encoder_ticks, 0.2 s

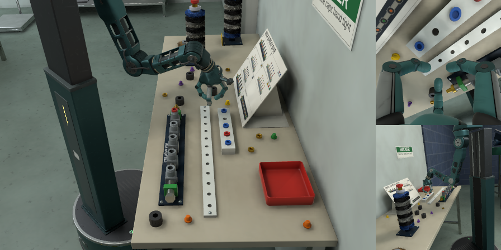R joints 63 12 104 26 -85 142, 307 -343 95, -1 0 -100, -94 34 1, 34, tips 0 -26 136, 22 13 137, -22 12 136. Torso joints 735. Base. Camera -594 -1270 895, 52 63 -58, 75 -66 -3
2766,2189,3227,2343,1075,3661,34,0,-26,136,22,13,137,-22,12,136,735,0,0,2048

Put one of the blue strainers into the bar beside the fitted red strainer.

2723,2238,3109,2328,1161,3675,35,0,-25,136,23,13,137,-22,12,136,735,0,0,2048
